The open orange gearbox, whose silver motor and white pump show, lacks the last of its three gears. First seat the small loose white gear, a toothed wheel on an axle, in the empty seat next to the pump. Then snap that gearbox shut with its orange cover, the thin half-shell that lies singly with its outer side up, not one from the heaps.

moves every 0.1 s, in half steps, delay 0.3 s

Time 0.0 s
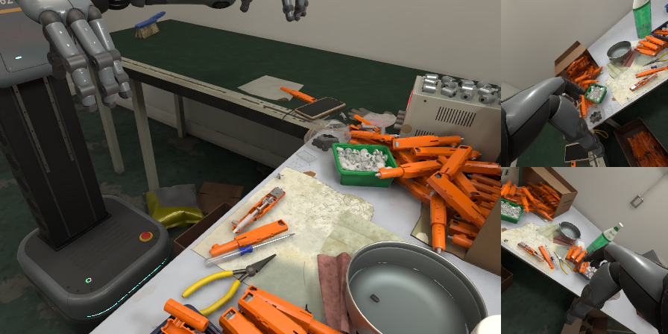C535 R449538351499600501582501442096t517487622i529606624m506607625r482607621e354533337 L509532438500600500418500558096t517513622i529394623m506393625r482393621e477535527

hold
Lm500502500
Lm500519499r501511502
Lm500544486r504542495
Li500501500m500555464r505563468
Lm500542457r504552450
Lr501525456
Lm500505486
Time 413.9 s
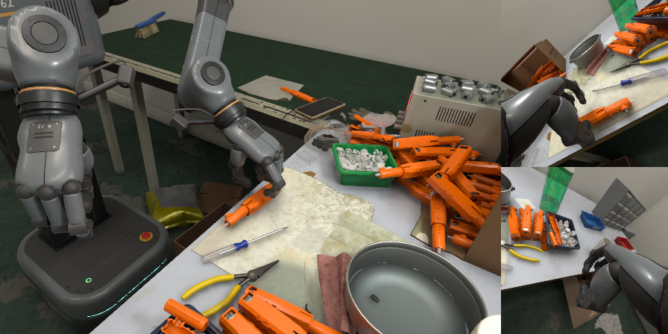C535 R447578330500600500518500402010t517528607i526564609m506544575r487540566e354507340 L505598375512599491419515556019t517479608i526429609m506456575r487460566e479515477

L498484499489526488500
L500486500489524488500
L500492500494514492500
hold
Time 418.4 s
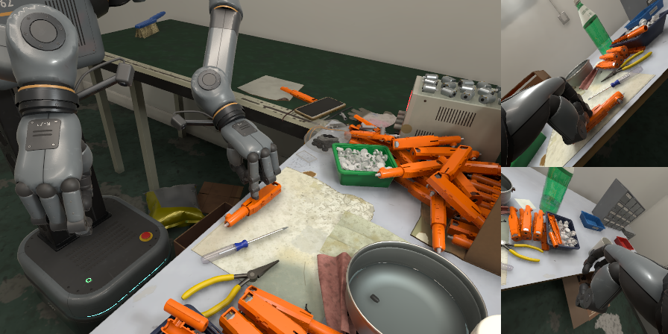C535 R447577330501600500518500402010t517528607i526564609m506544575r487540566e354507340 L503600375522594473441535573000t524456581i524451624m506456575r487460567e482524487

L500540500i500502499
L499540502i500502499
Li500502499
Li500504499
hold
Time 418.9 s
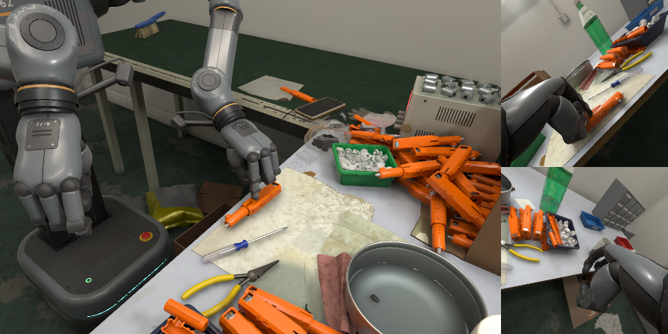C535 R447577330501600500518500402010t517528607i526564609m506544575r487540566e354507340 L503601375523593473441536572000t524456580i524452624m506456575r487460567e482525487

L499538502i500505498
L501526503i500503499
L501512503
L499496502
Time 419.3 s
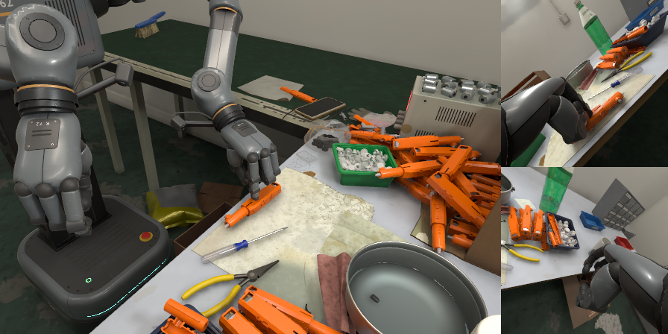C535 R447577330501600500518500402010t517528607i526564609m506544575r487540566e354507340 L503601375523593473441536572000t524456580i524452624m506456575r487460567e482525487

L499480502e498474499
L500460500e496462499
L498452499i500501500
L498468499
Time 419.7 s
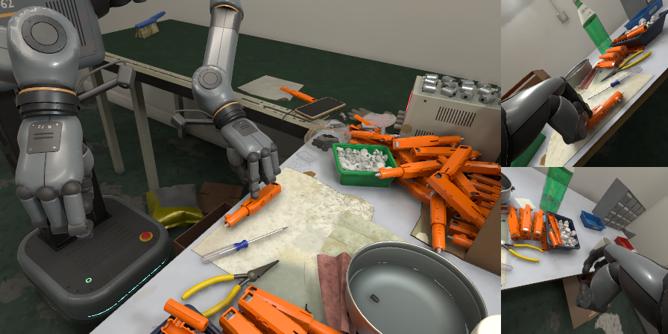C535 R448578330500600500518500402010t517528607i526564609m506544575r487540566e354507340 L504599375522594475440533573000t524456580i523453624m506456575r487460567e482522487

L500490500i500501500
Li500501500
hold
L498496506
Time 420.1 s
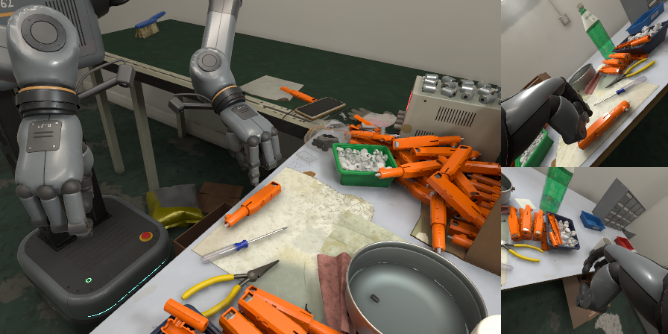C535 R447578330500600500518500402010t517528607i526564609m506544575r487540566e354507340 L503592375522594475440533573000t524456580i523453624m506456575r487460567e481517488

L485474537
L474452569
L469440586e491450588
L468440588e484450592
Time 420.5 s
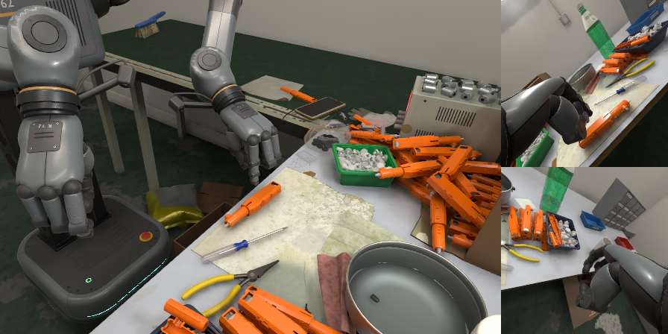C535 R448578329500600500518500402010t517528607i526564609m506544575r487540566e354507340 L502590379522594475440533573000t524456580i523453624m506456575r487460567e481515492

L468442588e476458595
L471446581e471468592
L481468551e480482554
hold
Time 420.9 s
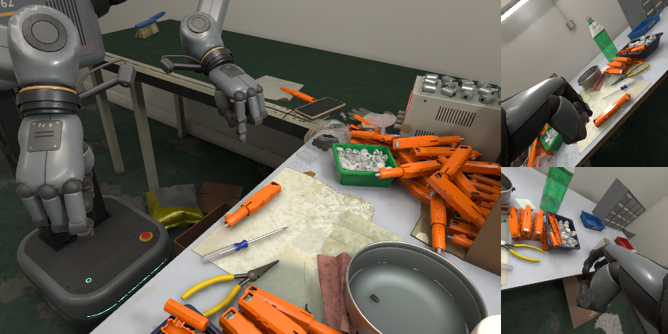C535 R447578330500600500518500402010t517528607i526564609m506544575r487540566e354507340 L496578395522594474441534573000t524456580i523453624m506456575r487460567e479507507

L500502500
L501502498
hold
hold
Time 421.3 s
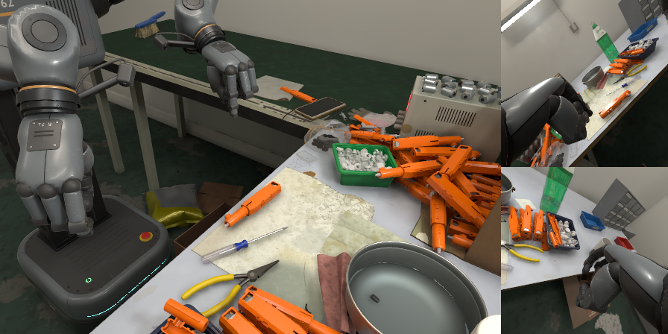C535 R447578330500600500518500402010t517528607i526564609m506544575r487540566e354507340 L493573404522594475440533573000t524456580i523453624m506456575r487460567e475503519

hold
hold
hold
hold
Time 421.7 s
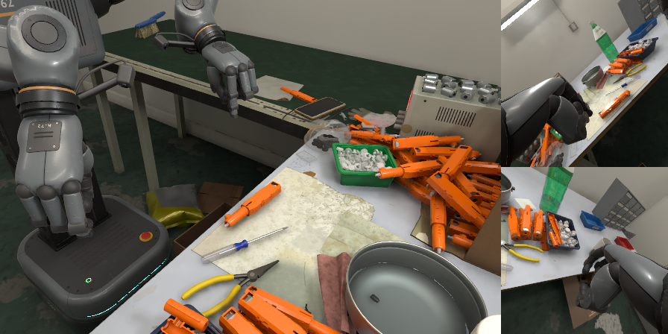C535 R447578330500600500518500402010t517528607i526564609m506544575r487540566e354507340 L493572404522594475440533573000t524456580i523453624m506456575r487460567e475503519

hold
hold
hold
hold
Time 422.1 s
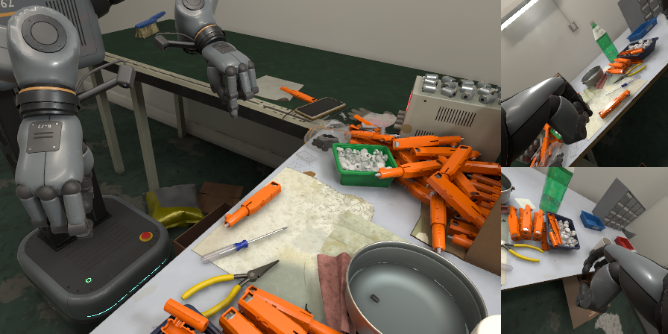C535 R447578330500600500518500402010t517528607i526564609m506544575r487540566e354507340 L493572404522594475440533573000t524456580i523453624m506456575r487460567e475503519

hold
hold
hold
hold
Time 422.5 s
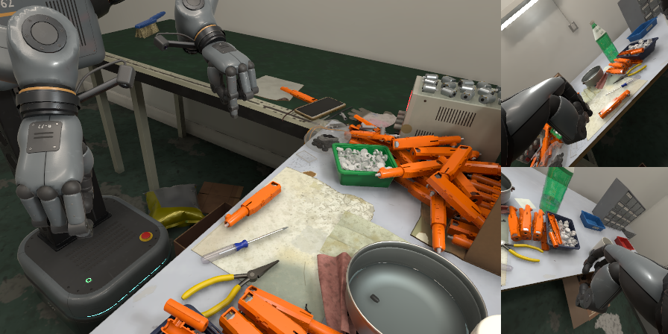C535 R447578330500600500518500402010t517528607i526564609m506544575r487540566e354507340 L493573404522594475440533573000t524456580i523453624m506456575r487460567e475503519

done
